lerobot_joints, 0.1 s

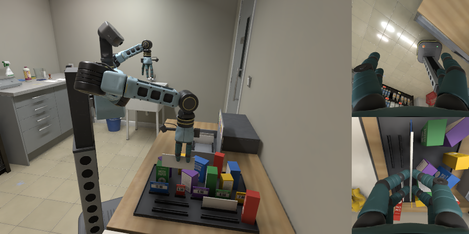R joints 53 130 -66 114 -71 76 110, 234 -560 1042, 0 -1 -100, 55 84 -1, 0, tips 19 -6 130, 19 8 131, -19 8 130, -19 -7 130. L joints 143 73 -111 105 -67 115 -56, 380 359 1221, 0 0 -100, 0 -100 0, 112, tips 19 66 131, 19 -66 131, -19 -66 131, -19 66 131. Torso joints 735. Base. Camera -73 -1109 1431, 41 85 -34, 90 -42 4
{"right_j1.pos": 53.0, "right_j2.pos": 130.2, "right_j3.pos": -65.9, "right_j4.pos": 113.9, "right_j5.pos": -71.4, "right_j6.pos": 75.8, "right_j7.pos": 109.5, "right_grip.pos": 0, "right_thumb_x.pos": 18.6, "right_thumb_y.pos": -5.9, "right_thumb_z.pos": 130.4, "right_index_x.pos": 18.6, "right_index_y.pos": 8.3, "right_index_z.pos": 130.7, "right_middle_x.pos": -18.6, "right_middle_y.pos": 7.5, "right_middle_z.pos": 130.4, "right_ring_x.pos": -18.6, "right_ring_y.pos": -6.9, "right_ring_z.pos": 130.2, "left_j1.pos": 143.4, "left_j2.pos": 72.8, "left_j3.pos": -111.2, "left_j4.pos": 104.8, "left_j5.pos": -66.8, "left_j6.pos": 115.1, "left_j7.pos": -55.7, "left_grip.pos": 100, "left_thumb_x.pos": 18.6, "left_thumb_y.pos": 66.1, "left_thumb_z.pos": 131.0, "left_index_x.pos": 18.6, "left_index_y.pos": -66.1, "left_index_z.pos": 131.1, "left_middle_x.pos": -18.6, "left_middle_y.pos": -66.1, "left_middle_z.pos": 131.0, "left_ring_x.pos": -18.6, "left_ring_y.pos": 66.1, "left_ring_z.pos": 131.0, "t1.pos": 735.0, "forward.pos": 0.0, "left.pos": 0.0, "turn_left.pos": 0.0}

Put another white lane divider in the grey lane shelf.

{"right_j1.pos": 47.3, "right_j2.pos": 119.4, "right_j3.pos": -54.8, "right_j4.pos": 116.6, "right_j5.pos": -73.9, "right_j6.pos": 78.4, "right_j7.pos": 125.2, "right_grip.pos": 0, "right_thumb_x.pos": 18.6, "right_thumb_y.pos": 2.7, "right_thumb_z.pos": 126.5, "right_index_x.pos": 18.6, "right_index_y.pos": -4.6, "right_index_z.pos": 124.6, "right_middle_x.pos": -18.6, "right_middle_y.pos": -4.1, "right_middle_z.pos": 125.0, "right_ring_x.pos": -18.6, "right_ring_y.pos": 4.3, "right_ring_z.pos": 125.0, "left_j1.pos": 143.4, "left_j2.pos": 72.8, "left_j3.pos": -111.2, "left_j4.pos": 104.7, "left_j5.pos": -66.8, "left_j6.pos": 115.1, "left_j7.pos": -55.7, "left_grip.pos": 100, "left_thumb_x.pos": 18.6, "left_thumb_y.pos": 66.1, "left_thumb_z.pos": 131.0, "left_index_x.pos": 18.6, "left_index_y.pos": -66.1, "left_index_z.pos": 131.1, "left_middle_x.pos": -18.6, "left_middle_y.pos": -66.1, "left_middle_z.pos": 131.0, "left_ring_x.pos": -18.6, "left_ring_y.pos": 66.1, "left_ring_z.pos": 131.0, "t1.pos": 734.9, "forward.pos": 0.1, "left.pos": 0.1, "turn_left.pos": 0.0}
